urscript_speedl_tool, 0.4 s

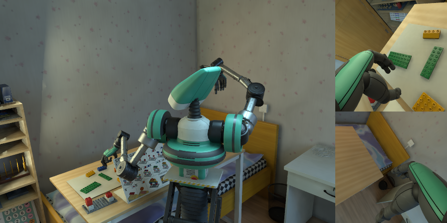R 325 383 1808, 0 100 0, 36 0 93, 96, tips 15 -12 123, 21 106 124, 4 106 125, -13 107 122, -28 104 102. L -421 816 1636, 0 100 0, 96 0 26, 44, tips 15 -17 124, 24 -76 125, 7 -76 125, -10 -40 66, -22 -39 60. Base. Camera 971, -1 27 96, 100 4 0

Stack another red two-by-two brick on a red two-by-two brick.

speedl(in_tool([0.000, 0.000, 0.000, 0.00, 0.00, 0.00]), a=5) # right
rq_move(0) # right
set_thumb([0.000, 0.000, 0.000]) # right
set_index([0.000, 0.000, 0.000]) # right
set_middle([0.000, 0.000, 0.000]) # right
set_ring([0.000, 0.000, 0.000]) # right
set_little([0.000, 0.000, 0.000]) # right
speedl(in_tool([0.117, 0.086, 0.128, -0.01, 0.00, -0.70]), a=5) # left
rq_move(139) # left
set_thumb([0.000, 0.000, 0.000]) # left
set_index([0.000, 0.000, 0.000]) # left
set_middle([0.000, 0.000, 0.000]) # left
set_ring([0.000, 0.000, 0.000]) # left
set_little([0.000, 0.000, 0.000]) # left
set_base([0.000, 0.000, 0.003])
